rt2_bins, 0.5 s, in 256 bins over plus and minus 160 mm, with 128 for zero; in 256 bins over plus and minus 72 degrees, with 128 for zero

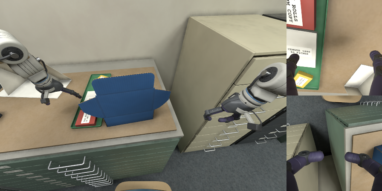R 343 -283 153, 12 21 -97, 0 98 21, 34, tips 0 -26 130, 0 25 131. L 484 404 121, 22 7 -97, -29 96 0, 126, tips 0 75 146, 0 -74 147. Base. Head 0 46. Camera 98 0 552, 69 0 -72, 0 -100 0

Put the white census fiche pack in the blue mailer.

0 128 128 128 128 128 128 185 128 128 128 128 128 128 128 128 128 128 128 128 0 128 128 128 128 128 128 117 140 108 128 128
